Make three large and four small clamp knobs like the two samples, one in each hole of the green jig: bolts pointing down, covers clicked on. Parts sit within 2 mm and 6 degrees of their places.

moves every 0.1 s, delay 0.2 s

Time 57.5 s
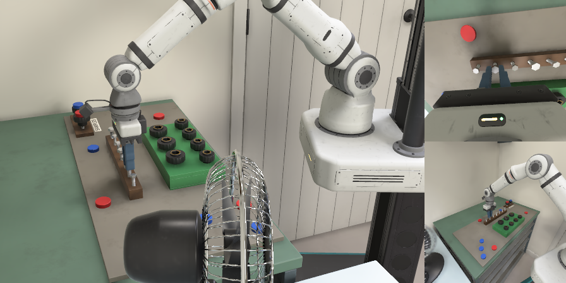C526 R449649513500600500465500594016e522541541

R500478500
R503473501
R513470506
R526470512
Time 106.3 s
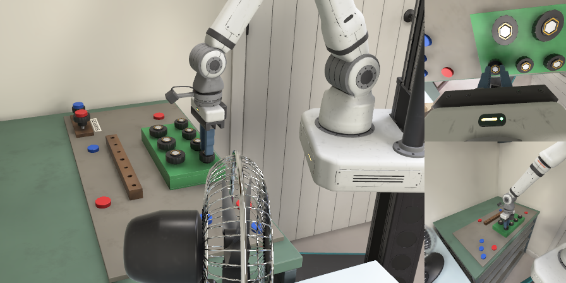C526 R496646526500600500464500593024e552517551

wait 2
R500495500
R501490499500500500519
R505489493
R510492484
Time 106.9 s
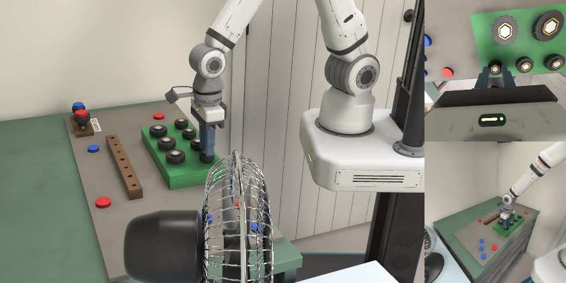C526 R496645526500600500464500593029e552517551

R517497471
R523502463
R526506459
R526509458
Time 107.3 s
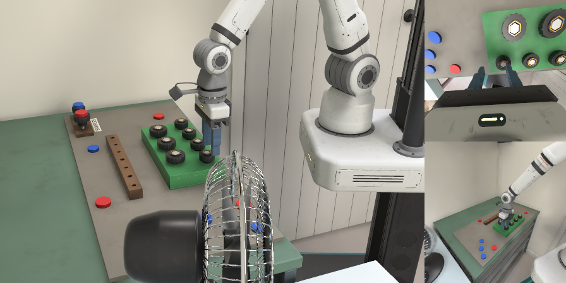C526 R500642520500600500464500593048e556515550

R525510459
R524512461
R520512468
R516512475
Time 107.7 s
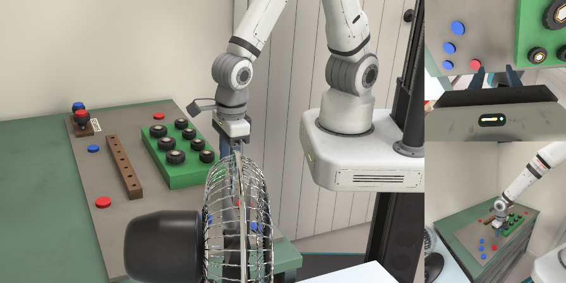C526 R510645503500600501464499593048e558517541

R510511483
R506509489
R503505495
hold
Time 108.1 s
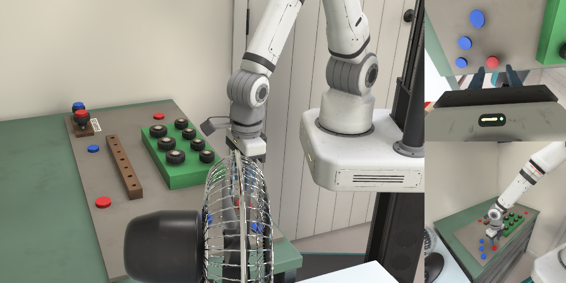C526 R517650492500600501464499593048e558519534

hold
hold
hold
R499506501
R499513501
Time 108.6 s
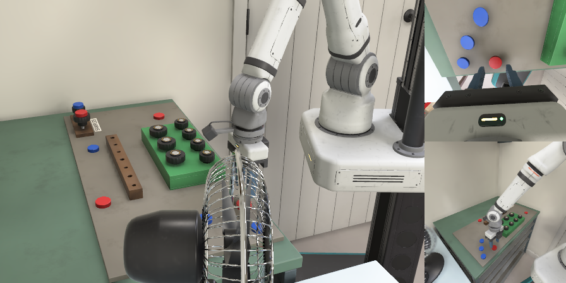C526 R518651490500600500464500593048e558520533

R499519500
R500520500
R500517500
R500512500500500500475
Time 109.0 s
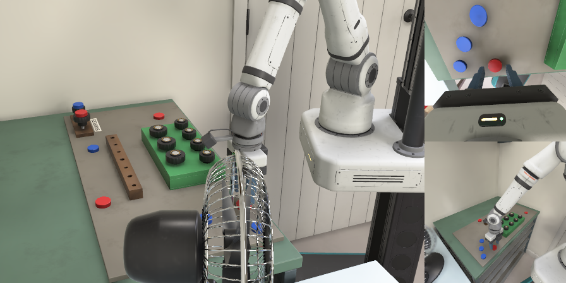C526 R517657490500600500464500593048e555522530

R500506500
R500503500
hold
hold
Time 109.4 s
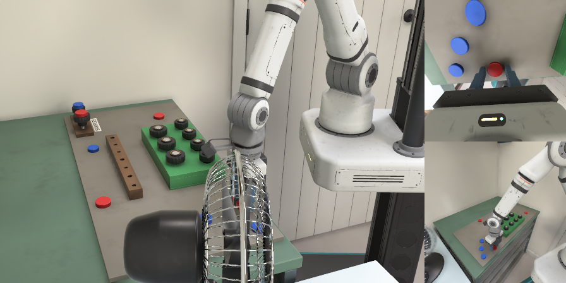C526 R517661491500600500464500593039e553525527

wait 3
R500493500
R499486501
R494480506
R486479512
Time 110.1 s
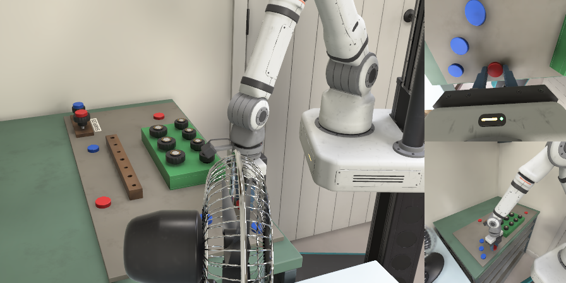C526 R517661490500600500464500593034e553525528

R475478520
R468479527
R464481531
R462483532
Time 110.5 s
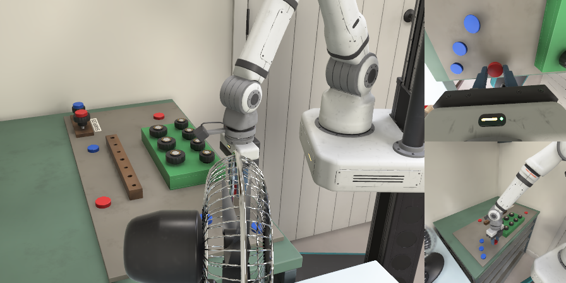C526 R512652495500600500464500593034e554521534

R461485532
R461487533
R462490533
R464492531
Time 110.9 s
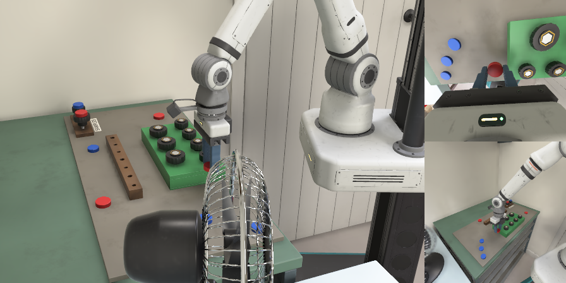C526 R496645508500600500464500593034e551519543

R468495527
R474499522
R482504515
R489506509
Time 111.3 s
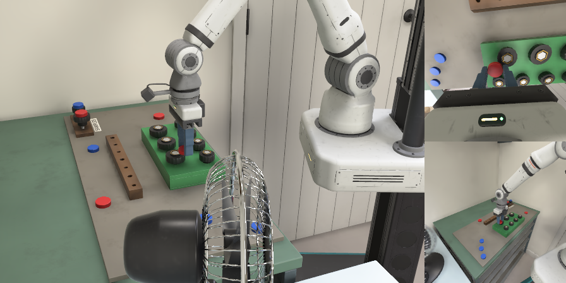C526 R481641521501600500464500593034e545521549

R496504503
R499502501
hold
hold
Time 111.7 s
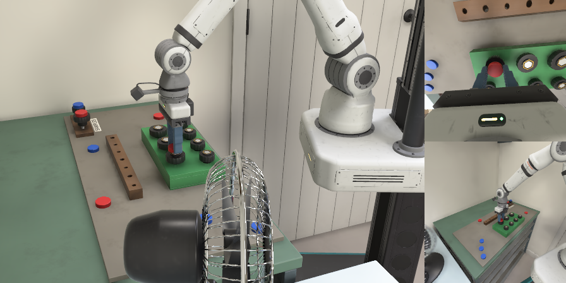C526 R476643525500600500464500593034e541523550

hold
R501502500
R501504500
R500505500
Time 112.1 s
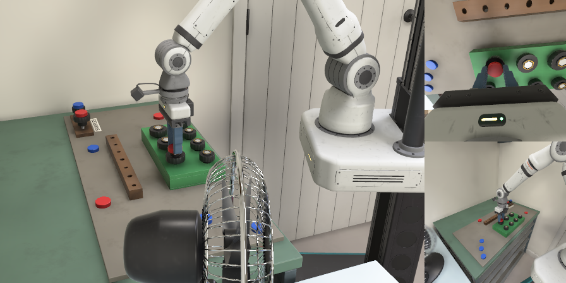C526 R476644525500600500464500593034e541523550

R500505499
R500506500
R500506500
R500507500
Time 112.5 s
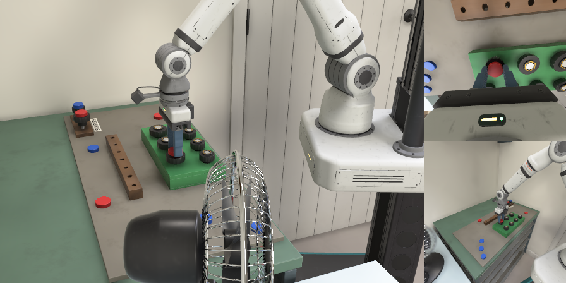C526 R476646525500600500464500593034e540524549

R500510500
hold
hold
hold
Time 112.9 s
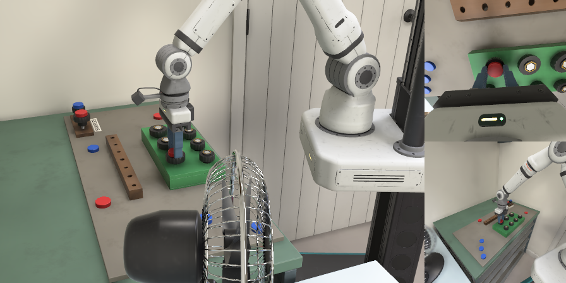C526 R476646525500600500464500593034e539524549

R500504500
R500501500500500500510
R500500500500500500509
hold
hold
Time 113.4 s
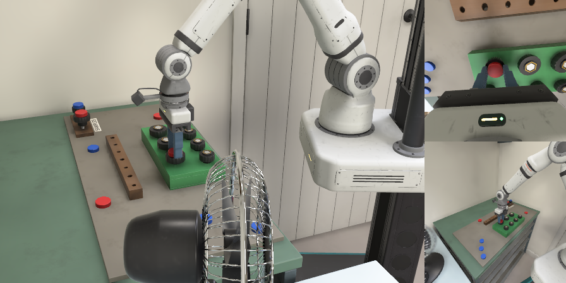C526 R476646525500600500464500593034e539524549

hold
hold
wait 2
R500494500
R499488499500500500504
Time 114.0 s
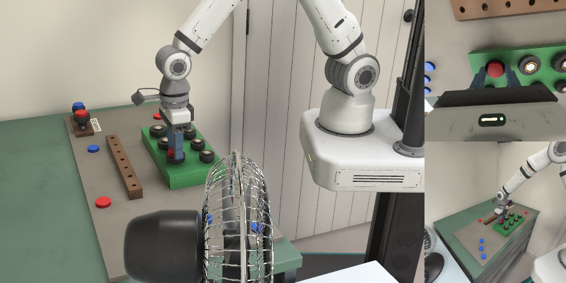C526 R476647525500600500464500593043e539524549

R491485492
R481488484
R469495474
R461501466
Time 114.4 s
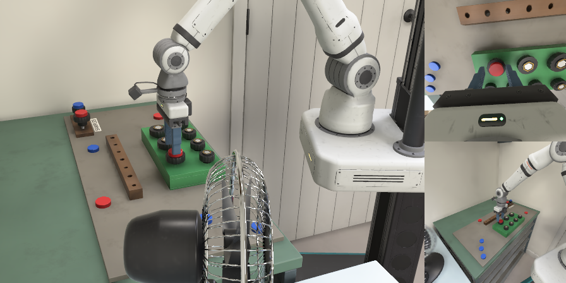C526 R474642523500600500464500593047e540523549

R456506463
R456509463
R457511464
R459513464
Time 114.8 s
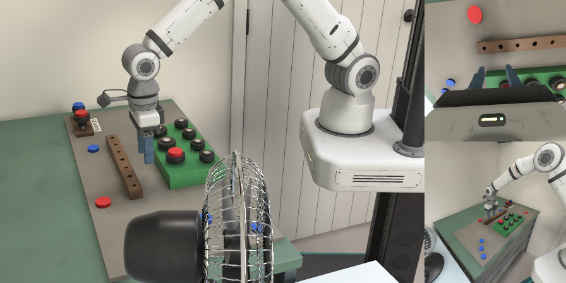C526 R457643510500600501464500593047e531532542

R463514469
R469514474
R479512482
R488510489
